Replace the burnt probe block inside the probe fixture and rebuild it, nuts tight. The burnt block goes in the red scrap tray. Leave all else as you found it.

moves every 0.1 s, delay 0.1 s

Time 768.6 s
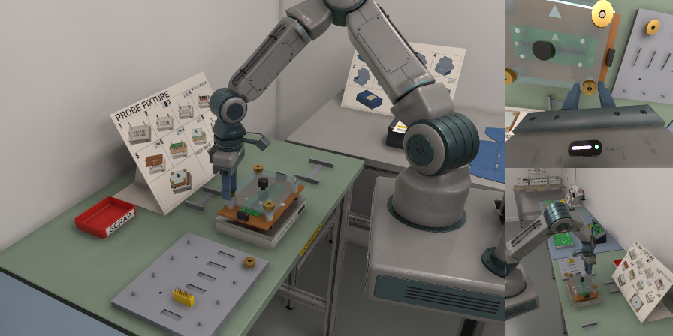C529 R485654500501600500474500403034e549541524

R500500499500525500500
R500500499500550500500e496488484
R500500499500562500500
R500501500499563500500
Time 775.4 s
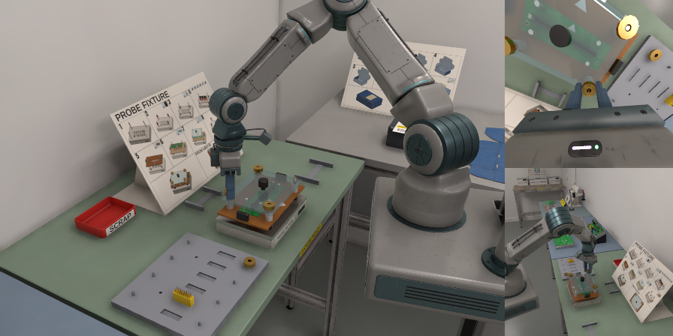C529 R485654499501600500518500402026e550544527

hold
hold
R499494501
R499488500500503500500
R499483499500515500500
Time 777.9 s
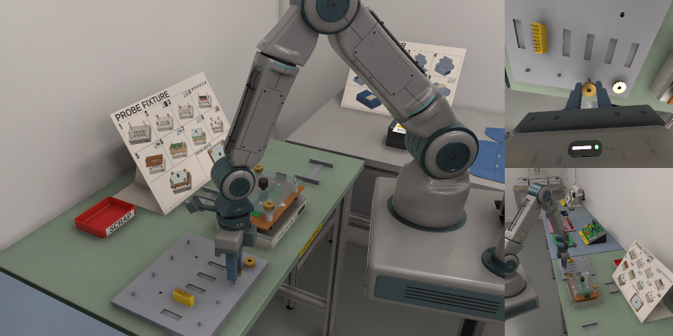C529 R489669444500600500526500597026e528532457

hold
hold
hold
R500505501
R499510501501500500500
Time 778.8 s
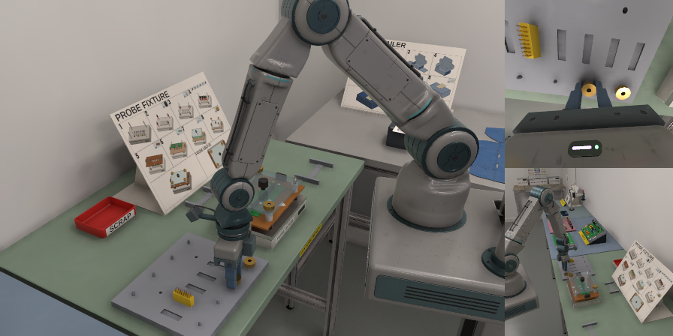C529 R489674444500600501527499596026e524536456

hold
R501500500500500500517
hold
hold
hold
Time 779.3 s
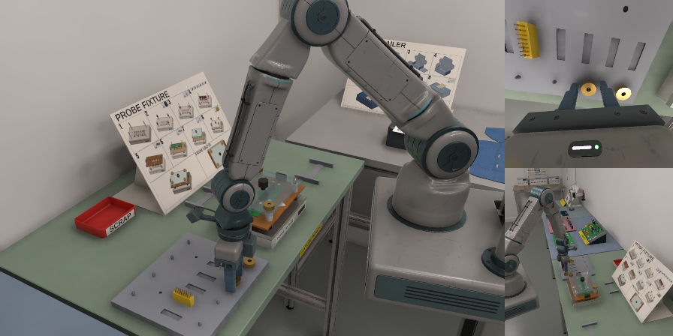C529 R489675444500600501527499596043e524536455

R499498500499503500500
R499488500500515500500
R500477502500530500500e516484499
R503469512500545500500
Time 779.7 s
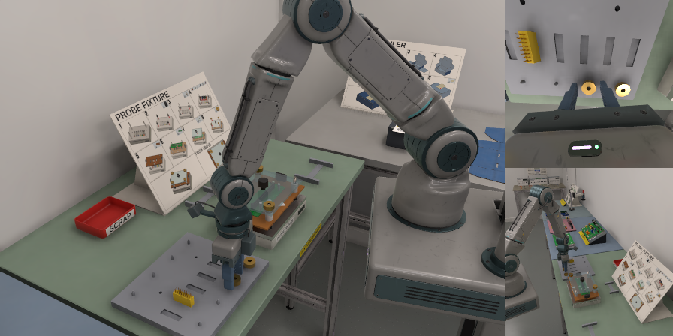C529 R489670444500600501546499589043e527533455

R504467526500556500500
R506467542500561499500
R508468554500562499500
R510470562500562500500
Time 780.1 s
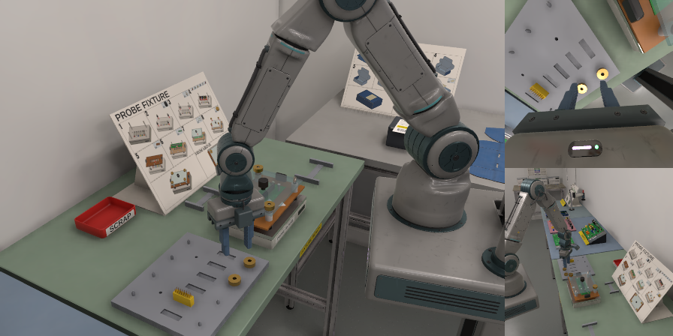C529 R491658456501600501593499536043e536526456

R510473564500562500500
R510478566500562500500
R509483567501562499500
R510489568501561499500
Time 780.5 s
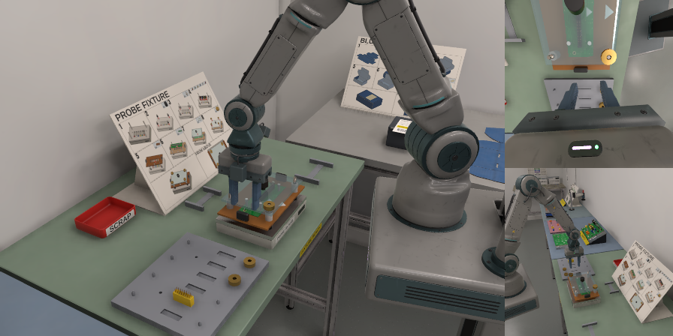C529 R496647486500600500580500440043e545519463

R511493569501561500500
R511495570500562500500
R510496569500562500500
R510498564501561499500e482514517
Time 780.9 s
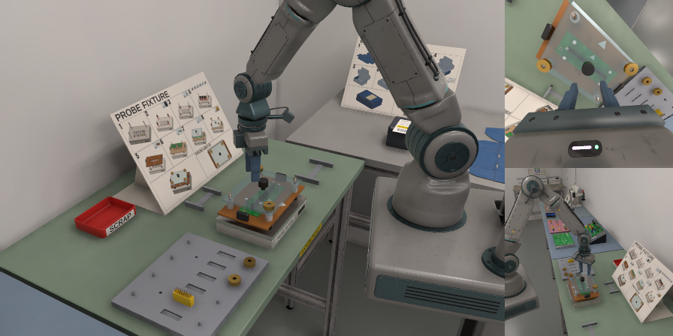C529 R500644511500600499515499401043e542521467

R509500557501560499500e480516515
R507508540501552500500
R504515523501540500500
R501515508500523500500
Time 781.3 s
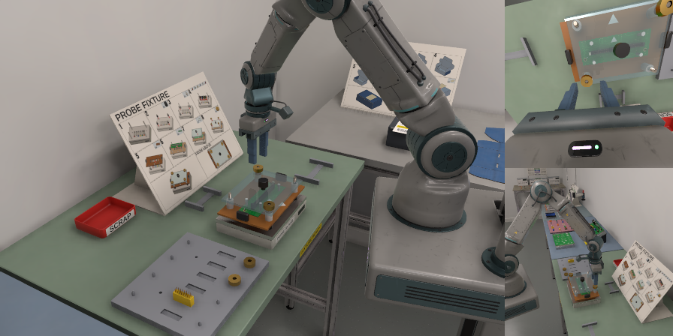C529 R503647532501600500435500424043e532529474

R500509502
hold
hold
R500500499
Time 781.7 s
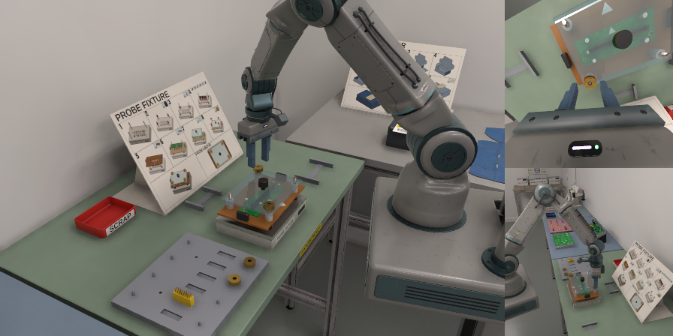C529 R503649533501600500430500429043e530531474

hold
R500501500
R500506499
R500511498
R501513498
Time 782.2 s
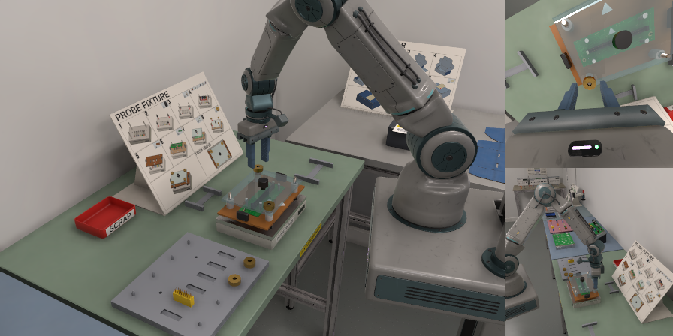C529 R503651532501600500430500429043e529532475

R501511499500500500481
R500507500
hold
R500501500500500500495
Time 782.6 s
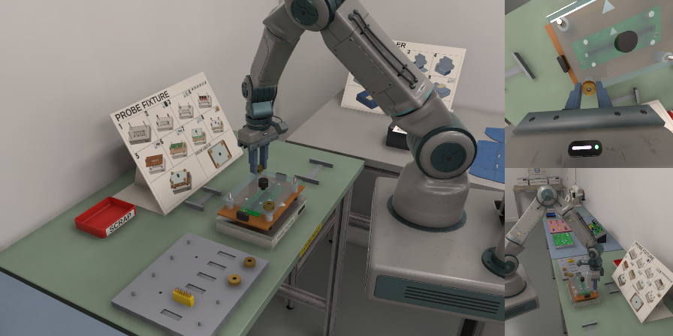C529 R503654532501600500430500429027e528533475

R500501500500496500500
R500501500500475500500
R500501500500452500500
R499501500500439500500
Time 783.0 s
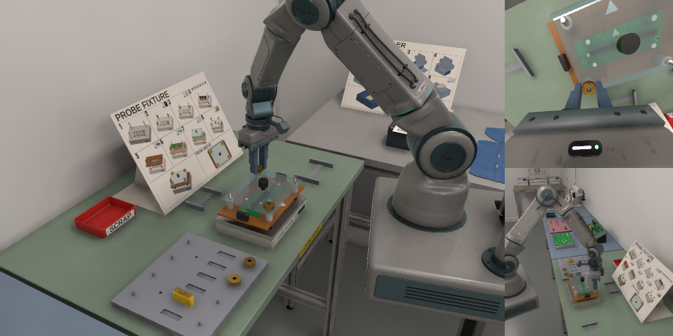C529 R503654532501600500447500415026e530531478

R499501500500437500500
R499501500500437501500
R499500499499437501500
R499500499499436500500
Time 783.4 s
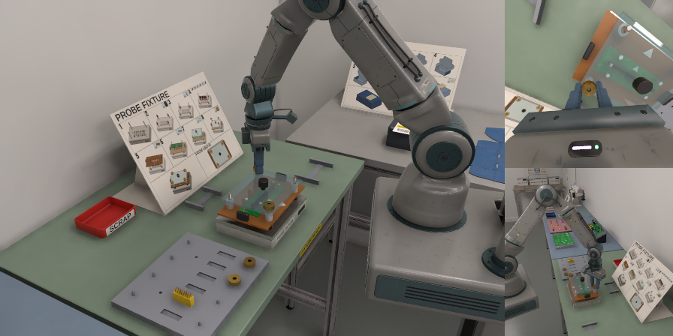C529 R503654532501600501522501402026e534529483

R500500499500437500500
R500500499500437500500
R499500499500437500500
R499500499500437500500
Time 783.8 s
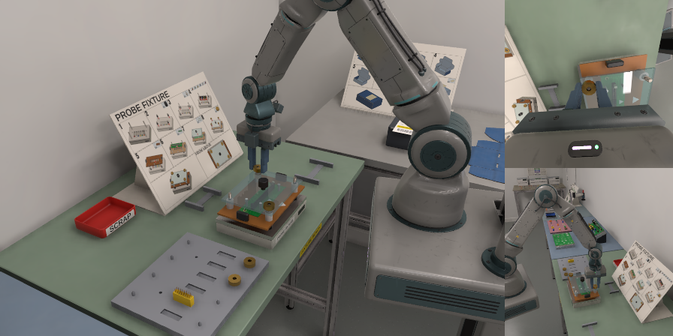C529 R503654532501600501594500467026e541527492

R499499499500437500500
R499499499500437500500
R499499499500437500500e516499521
R499499499500437500500
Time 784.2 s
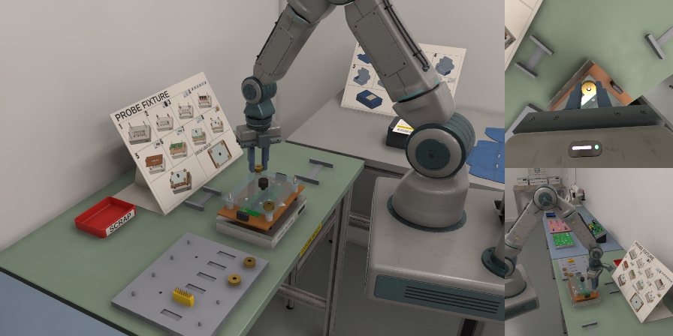C529 R503654532500600501590499544026e545526498

R499499499500437500500
R499499499500437500500
R499498499500437500500
R499498499500437500500
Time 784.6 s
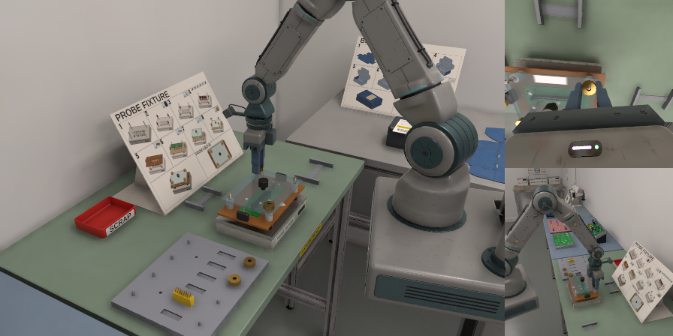C529 R503655532501600500522500598026e551527506

R499498499500438501500
R499498499500438501500
R499498499500437501500
R499498499500437501500
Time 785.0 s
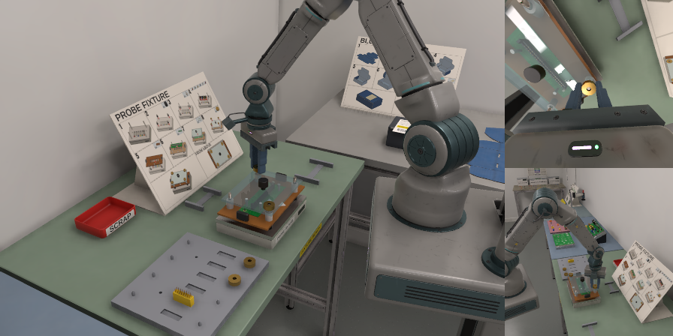C529 R503655532501600500438501578026e556528513

R499498500501437501500
R499497500501437501500
R499497500500437501500
R499497500500437501500
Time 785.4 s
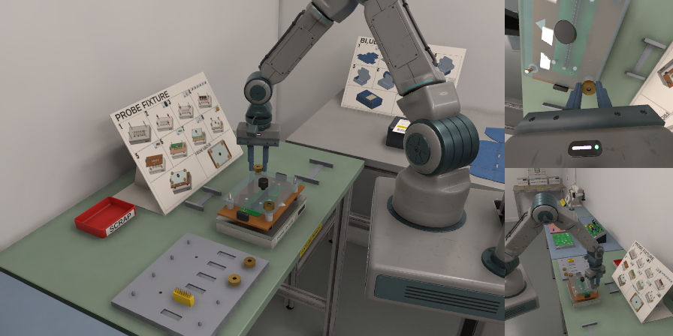C529 R504655532501600500401501488026e563532523

R499497500500440501500
R499497500500453501500
R498497500500468501515
R498497500500483501509
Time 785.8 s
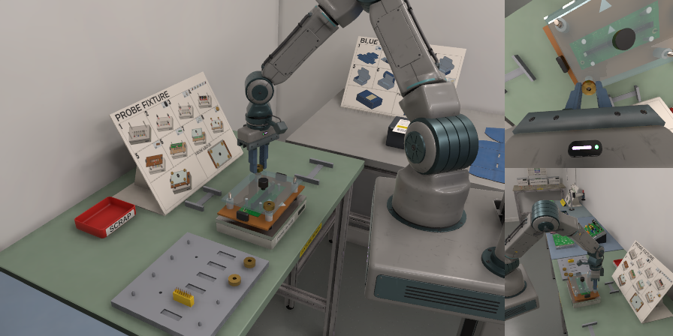C529 R504655532501600500436501423026e568536529

hold
hold
hold
hold
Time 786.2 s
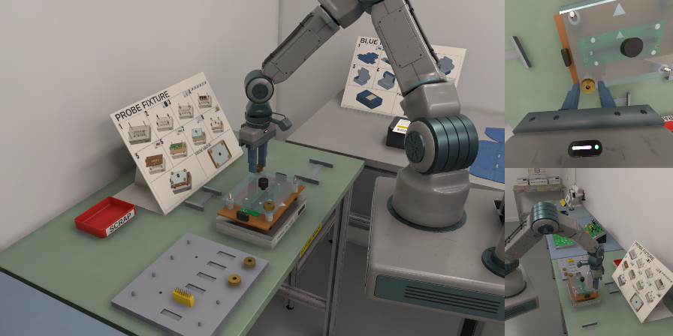C529 R503654532500600500444500417035e568537530

hold
R501500500500525500500
R501500500500550500500e490490486
R500500499500562499500
R500500499499562499500
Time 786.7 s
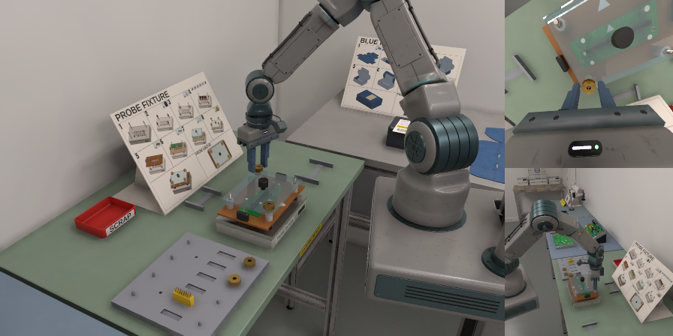C529 R503654532500600500419500441035e566534527

R499500500499563500500
R500500500500563500500
R500500500500563500500
R500500500500562500500
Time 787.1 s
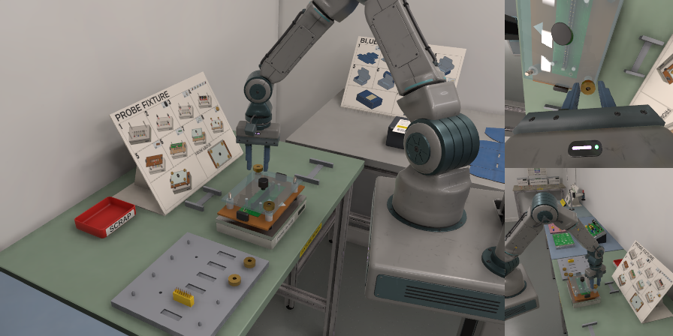C529 R503654532500600500407500537035e559529517

R500500500499562500500
R500500500499562500500
R500500500500563499500
R500500500500563499500
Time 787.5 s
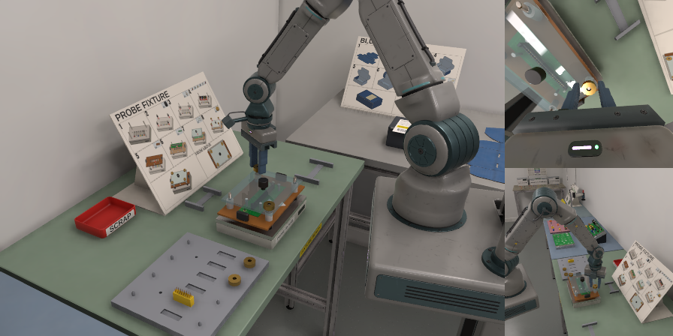C529 R503654532500600500471500596035e553527509

R500500499500563500500
R501501500500562500500
R501500500499562500500e489500486
R500500500499562500500
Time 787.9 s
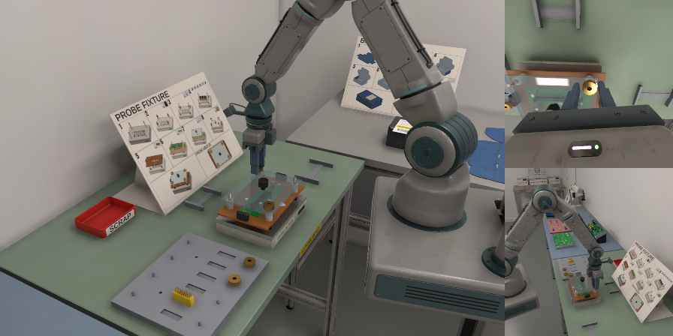C529 R503654532500600501547499588035e549526503

R500500501500563500500
R500500500500563500500
R500500500500563500500
R501501500500562500500
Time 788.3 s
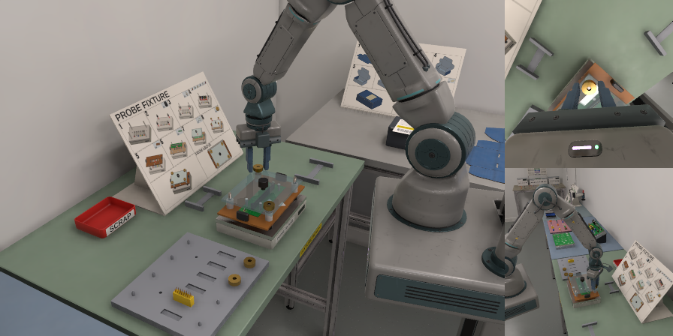C529 R503654532500600501600500507035e543526494

R500501500500562499500
R500501499499562499500
R500500500500563500500e489504485
R501500500500563500500
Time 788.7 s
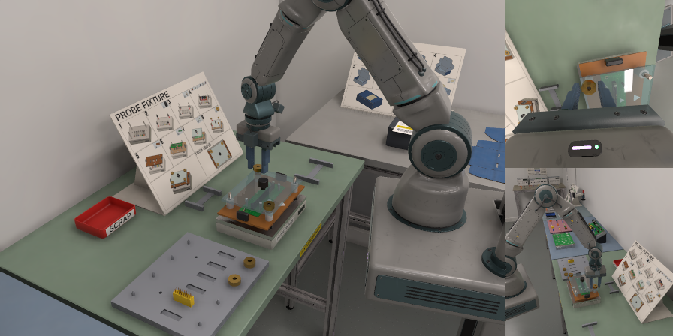C529 R503654532501600500576499435035e538527489

R501500500500563500500
R500501500500562500500
R500501500500562500500
R501500500500560500500
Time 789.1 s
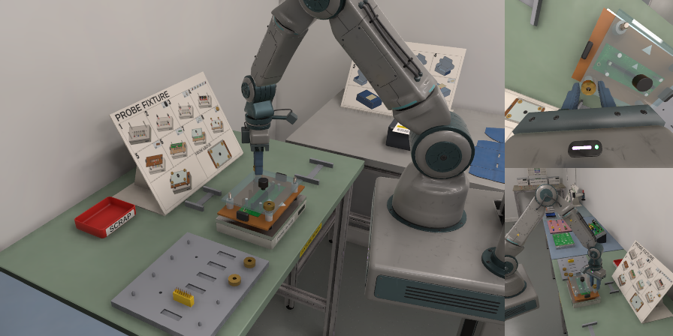C529 R503654532500600500485500401035e532530480

R501500500500548499500
R500500500500532499489
R500500500501516500500
R500500500501506500500
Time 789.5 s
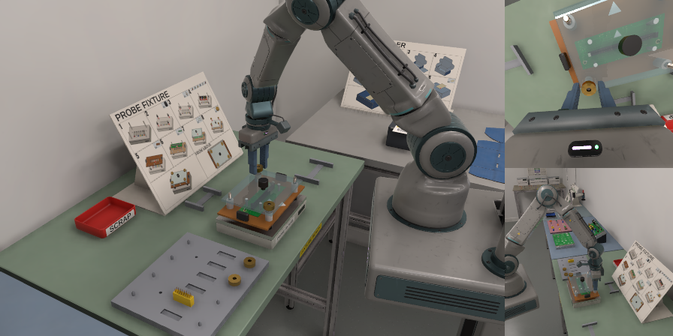C529 R503654532501600500434500425026e528533476

R500500500500501500496
R500500500500495500500
R500500500500475500500
R500500500500452500500
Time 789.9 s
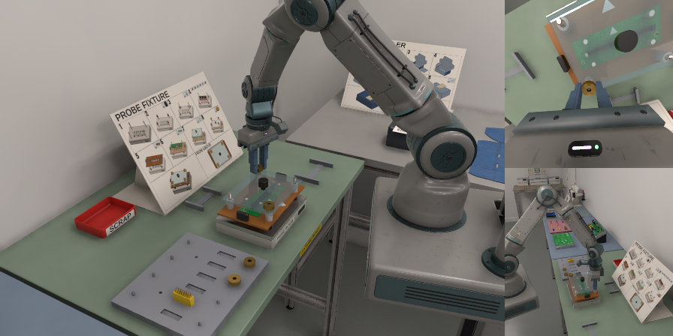C529 R503654532500600500431501428026e528533475

R500500500500440500500
R500500500500437500500
R500500500500437500500
R499500500499437500500
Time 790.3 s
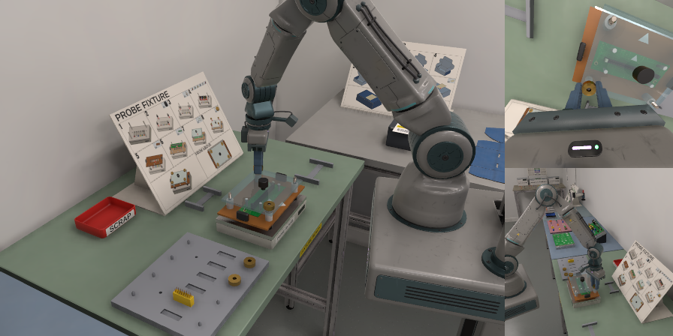C529 R503654532501600501512501401026e534529483

R499500499500437500500
R499499499500437500500
R500499499500438500500e516495521
R500499499499438500500
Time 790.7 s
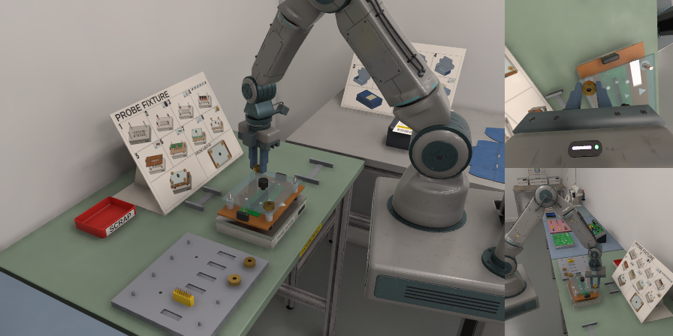C529 R503654532501600501585500447026e540527491

R500499499499437500500
R500499499500437500500
R500499499500437500500
R500499499500438500500
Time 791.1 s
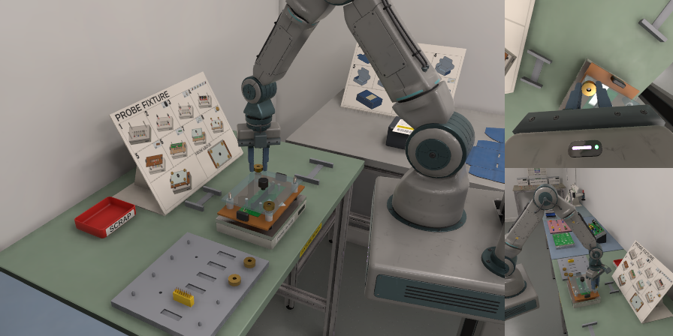C529 R503654532500600501594499534026e546526499

R500499499500438500500
R500499499500437500500
R500499499500437500500
R501499499500437500500
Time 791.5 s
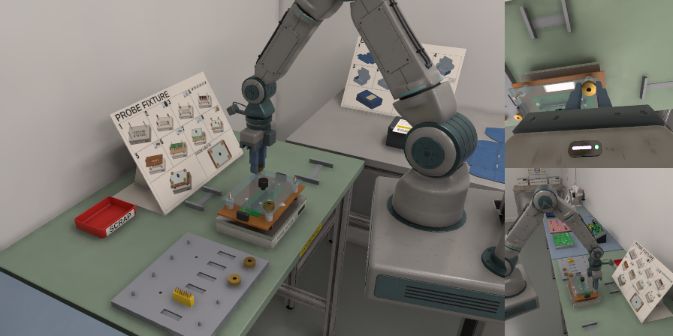C529 R503654532500600500532499595026e551527506

R501499500500438500500
R501498500500438500500
R501498500501437500500
R500498500501437500500
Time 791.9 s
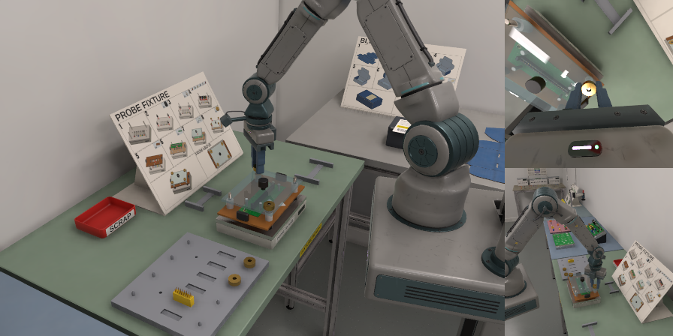C529 R503655532500600500456500590026e555528511

R500498500500438501500
R500498501500438501500
R500498501501437501500
R500498501501437501500e517511521
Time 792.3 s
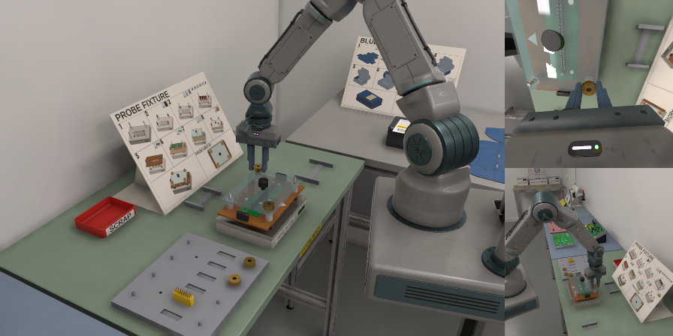C529 R503655532501600500401501511026e562531521

R500498501501437501500
R500498501500440501500
R500498501500453501500
R499498501500468501515
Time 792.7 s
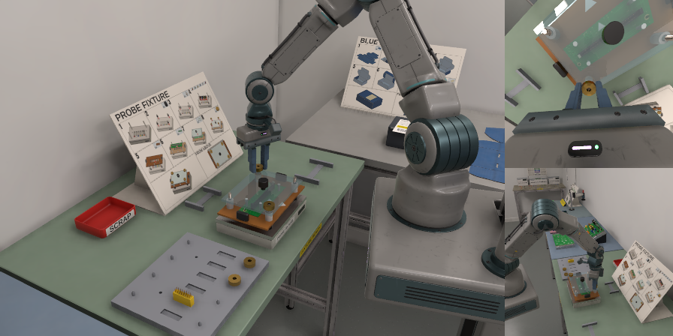C529 R504655532501600500422501438026e567535527

R499498501500483501509
hold
hold
hold
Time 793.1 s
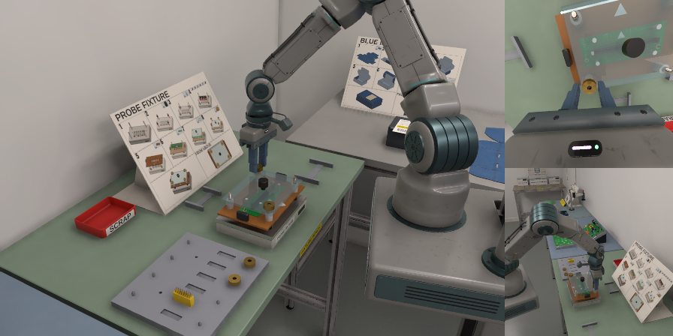C529 R503654532500600500444500417035e569537530

hold
R501500500500525500500
R500500499500550499500
R499500499500562499500
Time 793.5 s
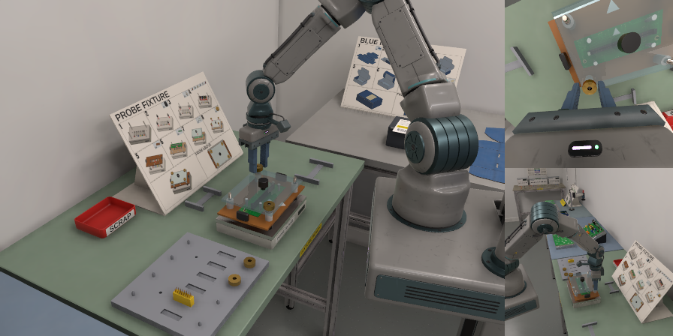C529 R504654532501600500419500441035e567535527

R499500499500563500500
R501500500499563500500
R501499500499563500500
R500500500500562500500
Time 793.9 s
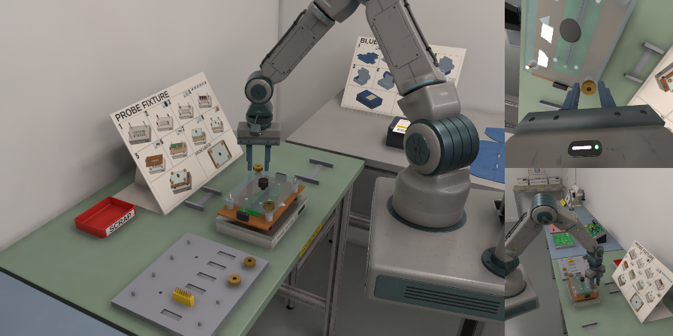C529 R504654532500600500401500515035e562531520

R499500500500562499500
R500500500499563499500e487495484
R500500500499563500500
R500500500500562500500
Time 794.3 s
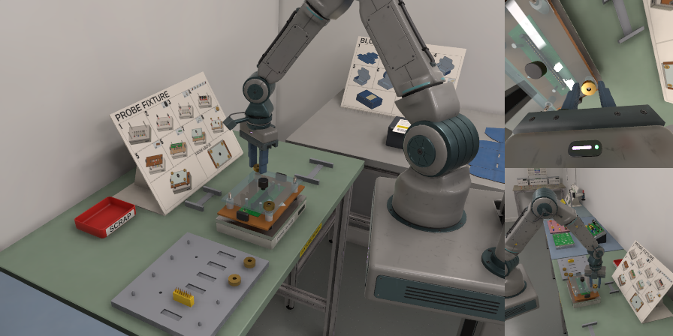C529 R503654532500600500451500587035e556528513

R500500500500562499500
R500500500500563500500
R500500500500563500500
R501500500500562500500
